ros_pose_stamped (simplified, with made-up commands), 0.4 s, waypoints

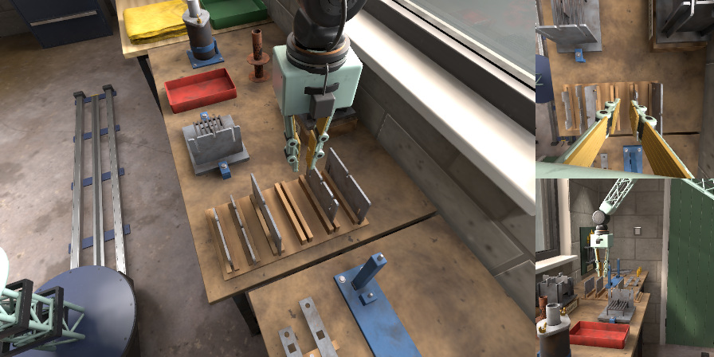R 882 -99 962, -1 1 -100, 98 -19 -1, 24. Camera 679 -438 1429, 19 55 -81, 93 -37 -3
pose: {position: {x: 0.8816, y: -0.0986, z: 0.9625}, orientation: {x: -0.770, y: -0.638, z: 0.001, w: 0.005}}
gripper: {position: 0.0240}

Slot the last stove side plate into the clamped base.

pose: {position: {x: 0.9140, y: -0.1412, z: 0.9603}, orientation: {x: -0.710, y: -0.704, z: -0.003, w: -0.002}}
